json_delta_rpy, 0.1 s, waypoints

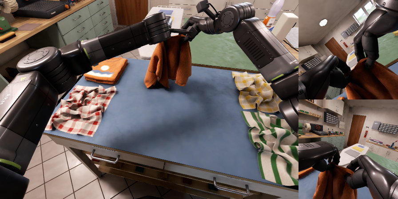R 691 -34 1121, 15 50 -85, 94 20 28, 3, tips 16 41 122, 21 59 125, 4 60 124, -13 57 122, -28 58 110. L 698 34 1120, 53 -2 -85, -85 3 -53, 0, tips 14 -42 123, 21 -56 125, 5 -57 126, -13 -52 122, -28 -54 109. Base. Head 9 46. Camera 89 12 1396, 67 10 -74, 15 -99 -1

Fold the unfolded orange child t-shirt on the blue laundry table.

{"right": {"position": {"x": -6.2, "y": -3.4, "z": -11.4}, "rotation": {"roll": 0.3, "pitch": 0.1, "yaw": -0.3}, "grip": 0.00, "thumb": {"thumb_x": -0.4, "thumb_y": 5.1, "thumb_z": -2.2}, "index": {"index_x": -0.8, "index_y": -4.3, "index_z": -1.3}, "middle": {"middle_x": 0.1, "middle_y": -1.4, "middle_z": -0.5}, "ring": {"ring_x": 0.1, "ring_y": 0.0, "ring_z": -0.1}, "little": {"little_x": 0.1, "little_y": 0.8, "little_z": 0.0}}, "left": {"position": {"x": -6.1, "y": -3.8, "z": -12.4}, "rotation": {"roll": 0.0, "pitch": 0.1, "yaw": -0.4}, "grip": 0.01, "thumb": {"thumb_x": 2.4, "thumb_y": -9.1, "thumb_z": -3.3}, "index": {"index_x": -0.5, "index_y": 6.7, "index_z": -2.3}, "middle": {"middle_x": -0.8, "middle_y": 2.8, "middle_z": -2.0}, "ring": {"ring_x": 0.0, "ring_y": -0.6, "ring_z": -0.1}, "little": {"little_x": 0.1, "little_y": -0.9, "little_z": 0.0}}, "base": {"forward": -0.3, "left": 0.0, "turn_left": 0.0}, "head": {"pan": -0.1, "tilt": 0.0}}
